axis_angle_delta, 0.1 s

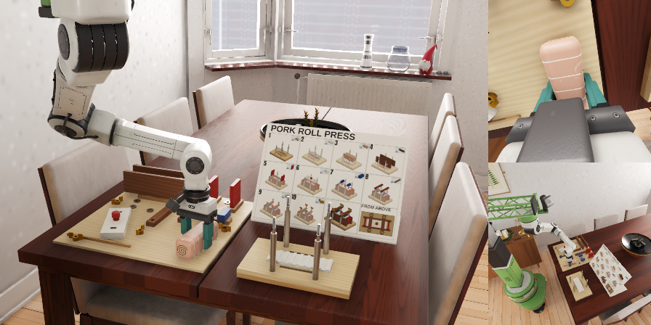R 615 -5 28, 0 0 -100, 15 -99 0, 54. Base. Camera -343 -820 694, 77 54 -33, 58 -82 2

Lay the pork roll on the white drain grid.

position: 0.0 0.0 0.0; rotation: -0.38 -0.92 0.12 0.1; gripper: 4.6
